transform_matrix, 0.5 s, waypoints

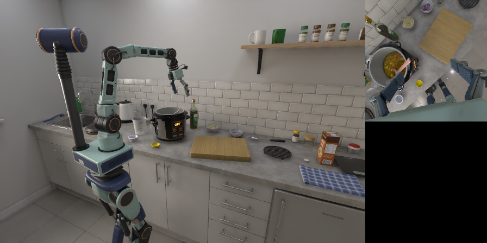R 514 -160 414, 29 -10 -95, -32 -95 0, 136. Base. Camera -515 -905 653, 77 55 -33, 58 -82 -2
matrix: 0.904 -0.316 0.288 0.514 -0.300 -0.949 -0.100 -0.160 0.305 0.003 -0.952 0.414; gripper: 0.136
base: 0.000 0.000 0.000

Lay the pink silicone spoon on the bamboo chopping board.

matrix: 0.904 -0.316 0.288 0.515 -0.300 -0.949 -0.099 -0.161 0.305 0.003 -0.952 0.414
base: -0.010 0.052 0.000
